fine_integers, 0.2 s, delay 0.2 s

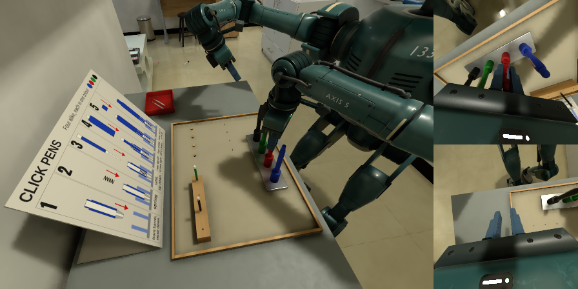R 355 -312 180, -51 15 -85, 28 96 0, 20. L 419 -43 111, 1 -1 -100, 88 47 0, 13. Base. Camera 737 210 503, -34 -61 -72, -85 52 -3
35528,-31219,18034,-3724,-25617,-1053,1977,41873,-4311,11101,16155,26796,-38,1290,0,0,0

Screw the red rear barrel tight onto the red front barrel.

35520,-31200,18055,-3723,-25618,-1058,1977,41824,-4251,11095,26151,17303,98,797,-2,2,0
